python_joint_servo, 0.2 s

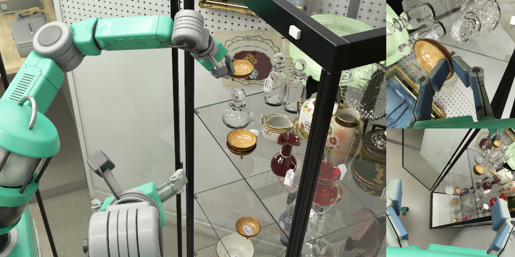R joints 152 54 85 123 142 47 -14, 295 -86 698, 26 82 -51, 95 -14 26, 116. L joints 129 44 67 81 85 75 -44, 671 406 551, 60 20 -77, -77 -12 -63, 6. Torso joints 396. Base. Camera 187 -604 1233, 28 73 -62, 94 -35 0
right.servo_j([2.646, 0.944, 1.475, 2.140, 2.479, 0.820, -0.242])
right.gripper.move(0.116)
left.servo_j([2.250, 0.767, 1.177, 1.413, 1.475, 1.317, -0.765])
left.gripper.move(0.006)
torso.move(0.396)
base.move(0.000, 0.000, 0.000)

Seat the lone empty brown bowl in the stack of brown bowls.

right.servo_j([2.646, 0.945, 1.475, 2.142, 2.478, 0.819, -0.242])
left.servo_j([2.262, 0.721, 1.198, 1.488, 1.488, 1.373, -0.656])
left.gripper.move(0.000)
